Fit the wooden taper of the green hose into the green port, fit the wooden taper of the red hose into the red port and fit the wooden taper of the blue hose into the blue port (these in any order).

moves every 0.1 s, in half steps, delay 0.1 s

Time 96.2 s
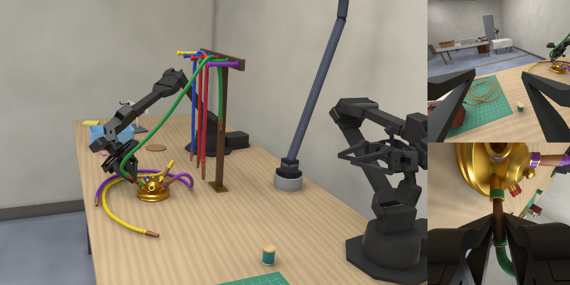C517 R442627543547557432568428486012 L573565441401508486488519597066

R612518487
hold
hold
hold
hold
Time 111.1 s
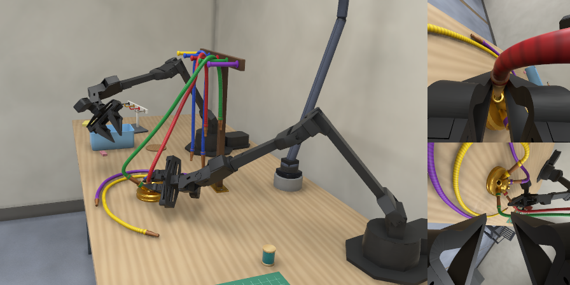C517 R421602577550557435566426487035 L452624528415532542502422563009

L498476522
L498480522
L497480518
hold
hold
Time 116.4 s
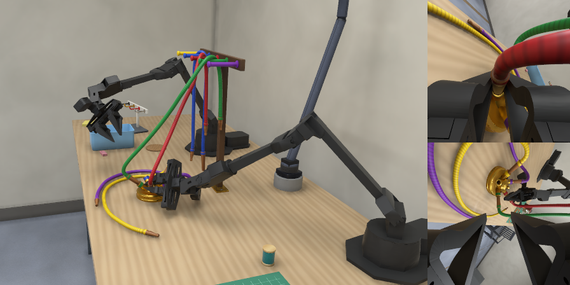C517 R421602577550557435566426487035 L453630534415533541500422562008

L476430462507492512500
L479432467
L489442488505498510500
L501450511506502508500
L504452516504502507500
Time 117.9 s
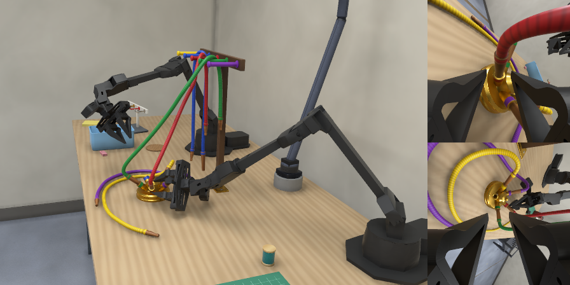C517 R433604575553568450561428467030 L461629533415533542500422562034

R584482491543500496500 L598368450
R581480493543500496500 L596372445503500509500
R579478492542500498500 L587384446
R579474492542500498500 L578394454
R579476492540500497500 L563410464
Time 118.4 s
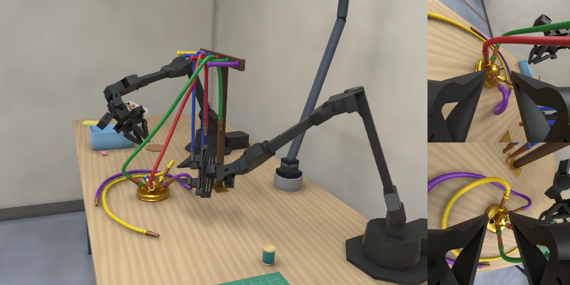C517 R449606574559577475556439443030 L480612524415532543502421562034

R578480492541500495500 L546426472
R575488495542500494500 L527444479
R572494496544500492500
R570498498544502492500 L505466491
R570500496545502490500
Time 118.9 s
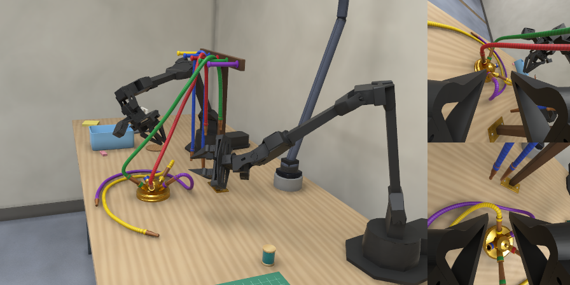C517 R464606574562578499552458426030 L489604520415531543502421562034

R568500495543502490500 L501468496
R568500497543502490500
R569500500542502492500
R570502502540502493500
R569504506535502494500
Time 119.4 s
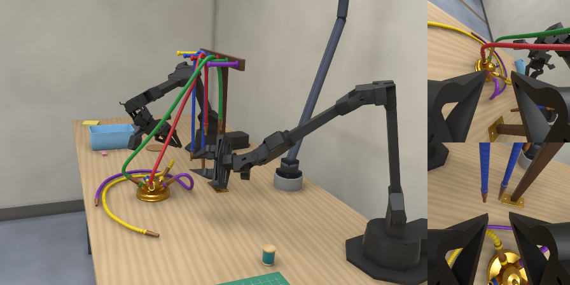C517 R477609575568570522547481414030 L489604520415531543502421562034

R564506509529500494500
R557510513523500494500
R546512514516500496500
R533506510
hold
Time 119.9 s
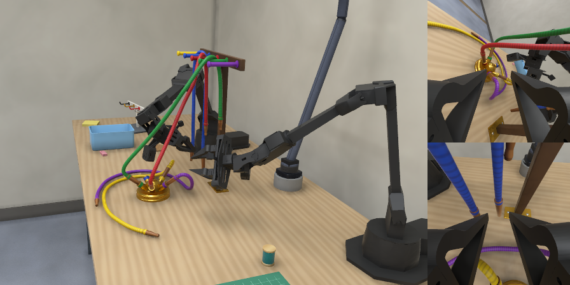C517 R488611576570562535546497411030 L489604520415531543502421562034

hold
hold
R512498503498492501500
R520510510498484501500
R529512515495476503500
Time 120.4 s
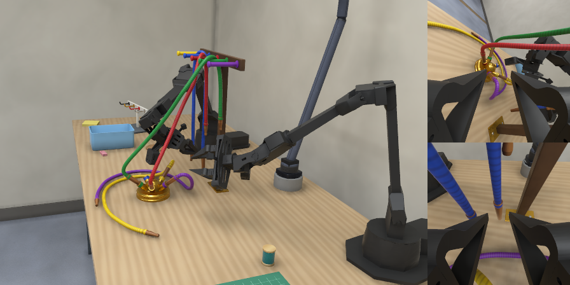C517 R490614577571560537546500411030 L489604520415531543502421562034

R537510517493472504500
R538508520493472504500
R537506522491474503500
R533502522491478503500
R527498521491484503500
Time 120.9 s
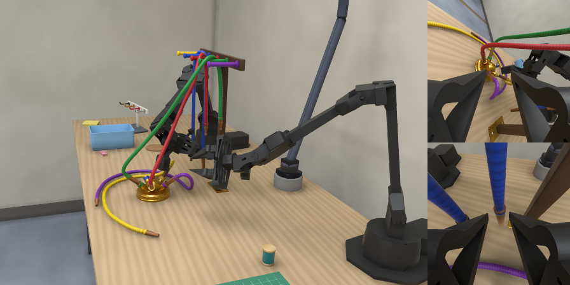C517 R496619581563561547560500420030 L489604520415531543502421562034

R517492513491490503500
R510486507
hold
R502478499
hold
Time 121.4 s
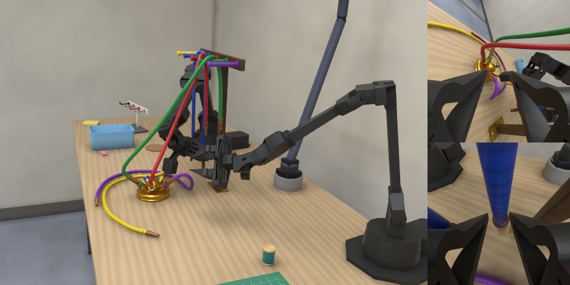C517 R499622585559562551565500424030 L489604520415531543502421562034

R503476497493498502470
hold
hold
R503476497
hold
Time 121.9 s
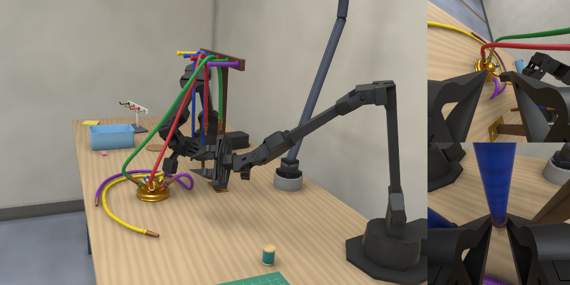C517 R499622585559562551565500424015 L489604520415531543502421562034

hold
hold
hold
R499476496491498502500
R490470491485492502500
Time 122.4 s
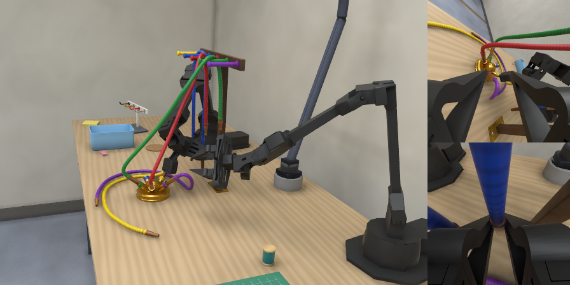C517 R499622585559563551565500424010 L489604519415531543502421562034

R475460484476486503500
R459448477467480507500
R445438475460474509500
R433432478455470510500
R430428483455468512500
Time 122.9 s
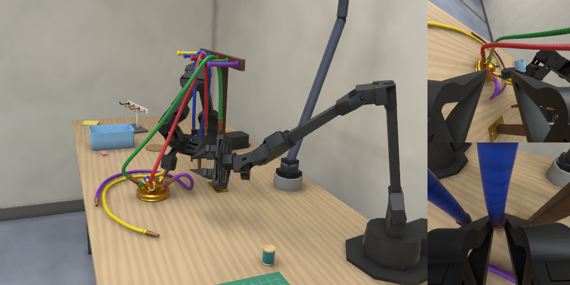C517 R495620583553568550573493432010 L489604519415531543502421562034

R428428489455466512500
R426430495456464514500
R425436501459462517500
R422444502463462520500
R420454503468460524500
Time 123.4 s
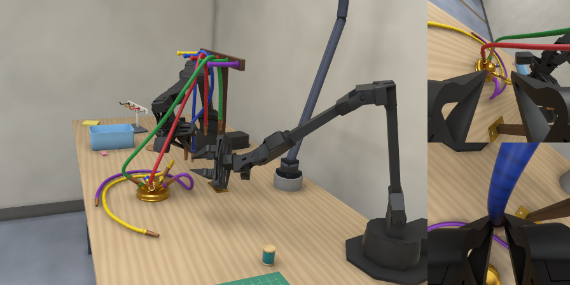C517 R482612582538582542587483455010 L489604519415531543502421562034

R417466505470460524500
R415480500470460524500
R416492494471458521500
R419502491472458517500
R425508486470456510500
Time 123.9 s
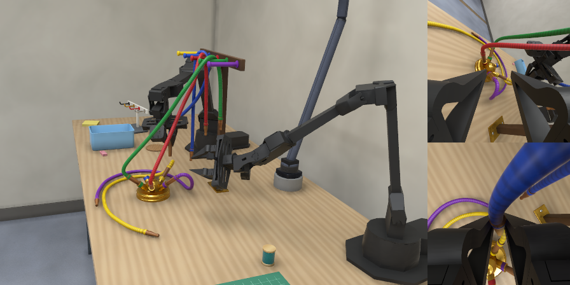C517 R468611582516592535598489485010 L489604519415531543502421562034

R430508483469456505500
R435506481468458503500
R437504479468458503500
R440502476468458503500
R441498474468458503500
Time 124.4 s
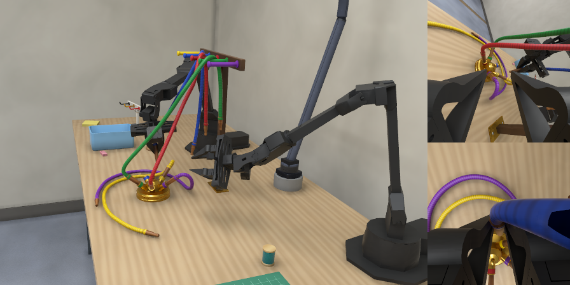C517 R455617578506597522598490518010 L489604519415531543502421562034

R443496473468458503500
R447498474469460505500
R449500475471462506500
R455502474473466507500
R464504475477470508500
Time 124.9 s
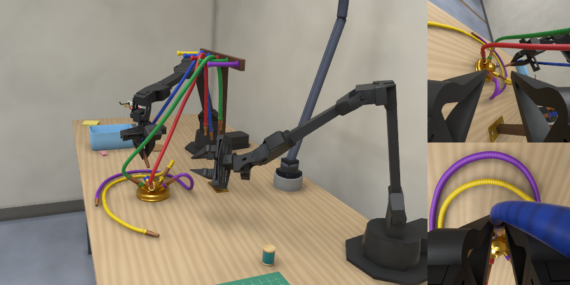C517 R447620574502600507589495545010 L489604519415531543502421562034

R473510477481478507500
R483514478486484506500
R490510485
R492504491
R495496496496498501500
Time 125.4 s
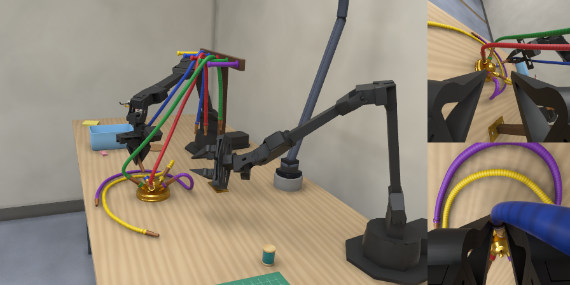C517 R442624569498600494579505561010 L489604519415531543502421562034

hold
hold
hold
hold
hold
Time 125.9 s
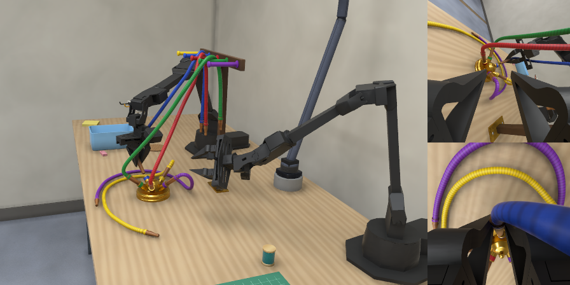C517 R442625568498600493578505562010 L489604519415531543502421562034

hold
hold
hold
hold
hold
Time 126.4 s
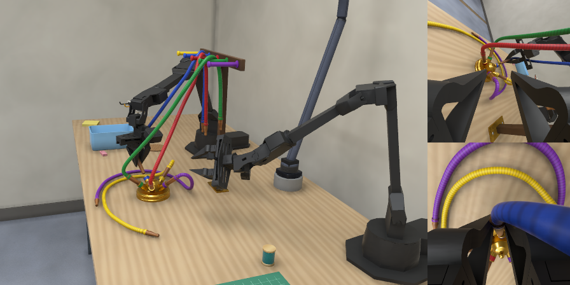C517 R442625568498600493578505562010 L489604519415531543502421562034

hold
hold
hold
R496480499495502503500
R499472498493504504500
R501472498491506503500
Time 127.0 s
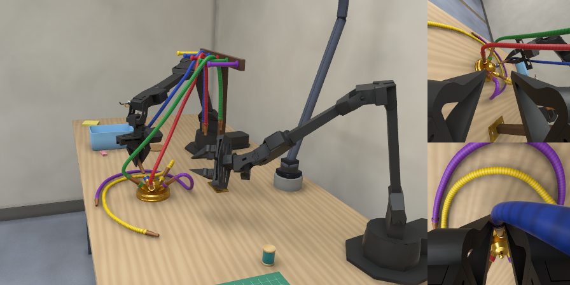C517 R442625568498600493579505562010 L489604519415531543502421562034

R501474496
R502482492493504504500
R500490492495502503500
R500490492
hold
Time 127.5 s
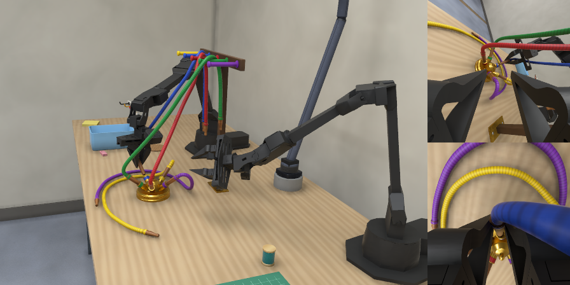C517 R443626569498600493580506560010 L489604519415531543502421562034

R500490494
hold
R502492494
R503494490499500502500
R505498489499498504500
R506498485
R507496483
hold
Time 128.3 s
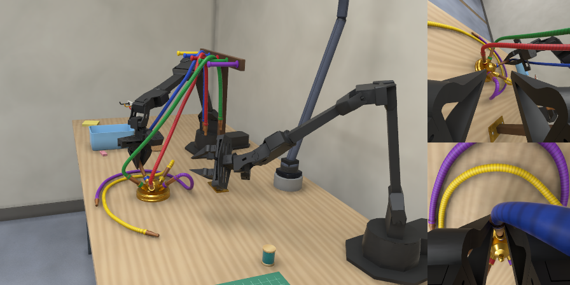C517 R443627568498600493580506560010 L489604519415531543502421562034

hold
hold
hold
R504494487496500501500
R512500481496500499500
R526506470495498496500
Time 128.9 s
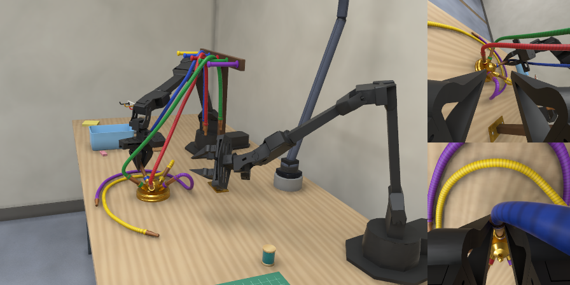C517 R444628567497600493579506560010 L489604519415531543502421562034

R540508462495494496500
R559514455495490496500
R575516449495486494500
R584514448
R593516446496484493500
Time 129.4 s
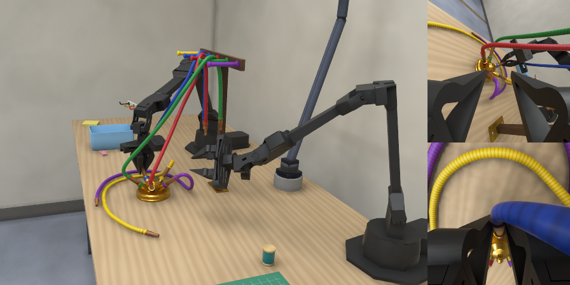C517 R446630565499600493579506561010 L489604519415531543502421562034

R593514448
R589510451
hold
hold
hold
R566502461495488494500
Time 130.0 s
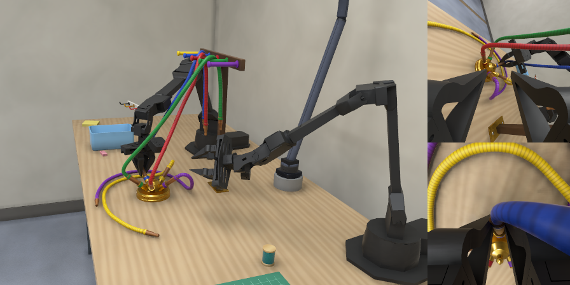C517 R447631564499600493579505561010 L489604519415531543502421562034

R542496471497492497500
R520490483496498501500
R497484495495502503500
R480478504496504505500
R466474511496508505500
R463474512
R465474513
R478478504496504505500
R492482498495502503500
R495482496
hold
hold
R495482496495502503525
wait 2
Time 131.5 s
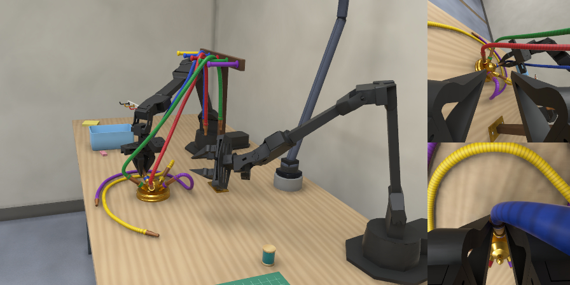C517 R447631564499600493579505561011 L489604519415531543502421562034

hold
hold
hold
R495470494494504500500
R496450493490508499500
R493428488485514495500
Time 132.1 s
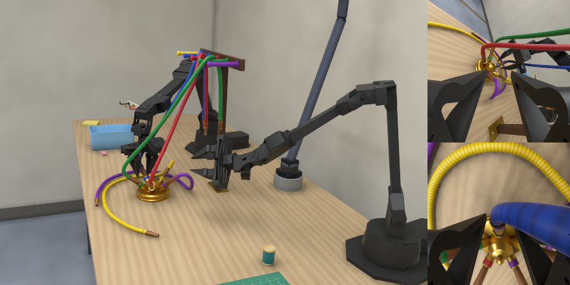C517 R447631564499600493579505560035 L489604519415531543502421562034

R485404481476518495500
R461386476470520495500
R426384474468520497500
R397388488471518500500
R376396517475512507500
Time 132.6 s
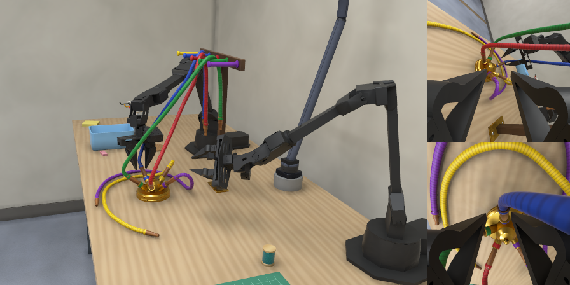C517 R445623562504599485585505552035 L489604519415531543502421562034

R377412555479508515500
R390424589483506522500
R410422607481506528500
R433426614485504531500
R451440609487502530500
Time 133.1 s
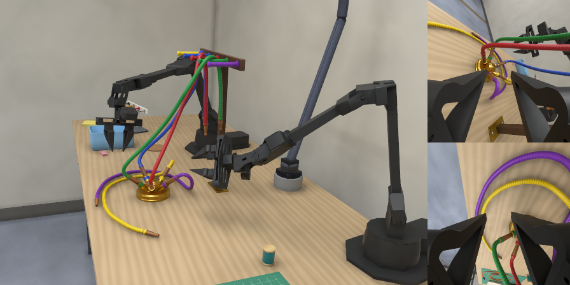C517 R423611572496596474587516546035 L489604519415531543502421562034

R463450597490502526500
R471458583491502522500
R480464569492502521500
R485466550493502517500
hold
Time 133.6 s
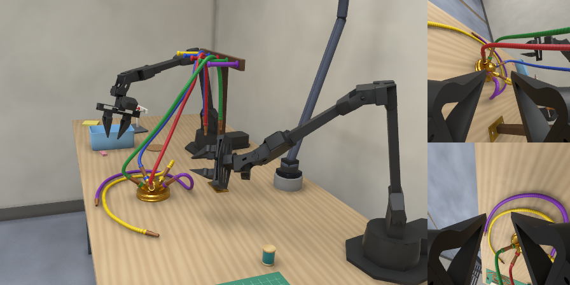C517 R416606590483594470585529544035 L489604519415531543502421562034

R494470513
hold
hold
hold
hold
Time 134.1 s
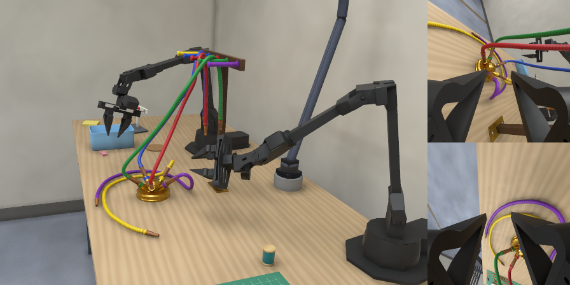C517 R415606594481593470584532544035 L489604519415531543502421562034

hold
hold
hold
hold
hold
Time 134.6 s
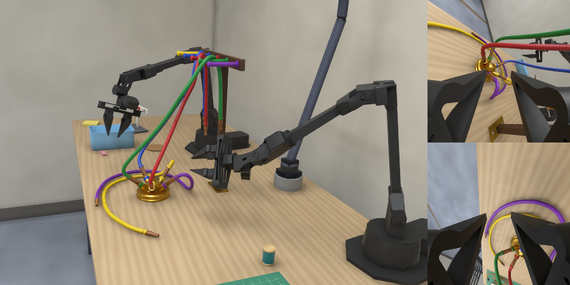C517 R415606594481593470584532544035 L489604519415531543502421562034

hold
hold
hold
hold
hold
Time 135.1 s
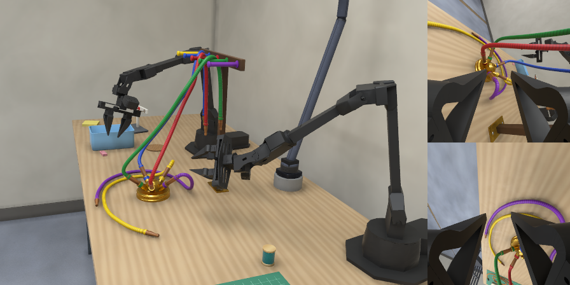C517 R415606594481593470584532544035 L489604519415531543502421562034

hold
hold
hold
hold
hold
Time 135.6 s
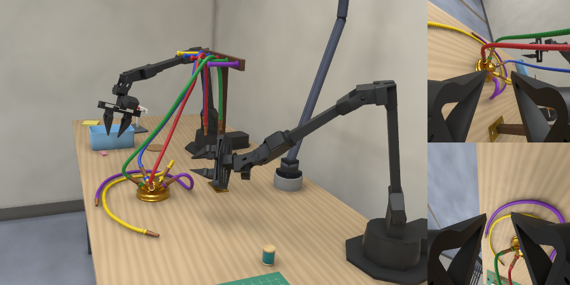C517 R415606594481593470584532544035 L489604519415531543502421562034

hold
hold
hold
hold
hold
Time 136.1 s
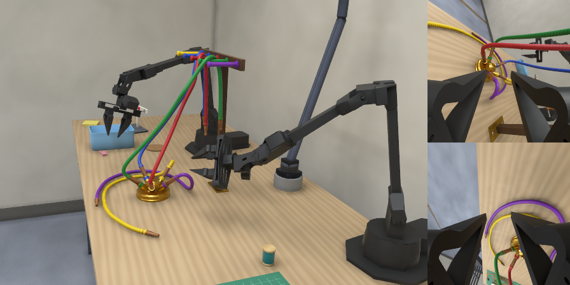C517 R415606594481593470584532544035 L489604519415531543502421562034

done
